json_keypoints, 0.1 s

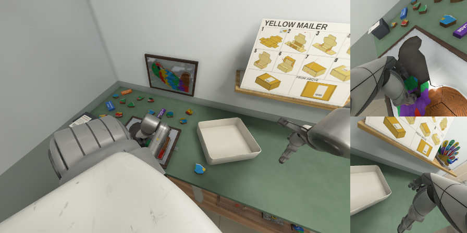R 561 -24 305, 0 0 -100, 100 0 0, 104, tips 9 -10 133, 25 112 135, 7 113 135, -11 113 131. L 250 485 34, 11 -23 -97, 45 -86 26, 31, tips 13 -18 134, 16 -83 136, 6 -47 78, -11 -44 69. Base. Head 50 47. Camera 105 62 719, 44 52 -73, 77 -64 0
{"right": {"points": [561.5, -23.9, 424.6, 499.4, -24.1, 304.7, 623.1, -24.1, 304.4], "thumb": [8.8, -10.0, 133.1], "index": [24.9, 112.2, 134.9], "middle": [6.5, 112.7, 135.3], "ring": [-11.4, 113.1, 131.3]}, "left": {"points": [236.1, 512.8, 149.9, 261.1, 463.1, 40.6, 238.3, 506.5, 27.5], "thumb": [13.2, -18.0, 134.0], "index": [16.2, -83.1, 135.5], "middle": [6.5, -46.9, 78.1], "ring": [-10.6, -43.9, 69.4]}, "base": [0.0, 0.0, 0.000], "head": [0.872, 0.821]}

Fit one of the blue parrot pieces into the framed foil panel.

{"right": {"points": [561.5, -24.1, 424.7, 499.5, -24.4, 304.8, 623.2, -24.4, 304.6]}, "left": {"points": [241.7, 501.4, 150.2, 266.5, 452.1, 40.7, 243.8, 495.2, 27.7], "thumb": [13.0, -18.5, 134.0], "middle": [6.3, -46.7, 79.9], "ring": [-10.6, -43.7, 71.0]}, "base": [-0.1, 0.0, 0.000]}
